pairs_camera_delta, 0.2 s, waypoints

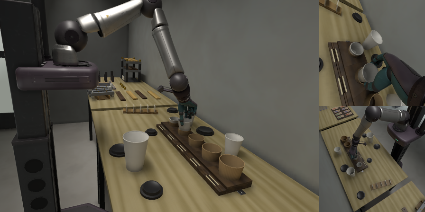R 127 74 961, 2 97 24, 47 -22 85, 57, tips 15 10 124, 23 83 125, 6 82 125, -10 41 60, -22 40 54. Base. Camera 448, 7 -95 -30

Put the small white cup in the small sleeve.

position x=-2 y=+7 z=+3 rotation rx=+0.3 ry=-0.3 rz=+1.0 grip=-15 thumb thumb_x=+0 thumb_y=+5 thumb_z=+0 index index_x=+0 index_y=-2 index_z=+0 middle middle_x=+0 middle_y=-4 middle_z=+0 little little_x=+0 little_y=+0 little_z=+0 | base forward=+0 left=+0 turn_left=+0.0
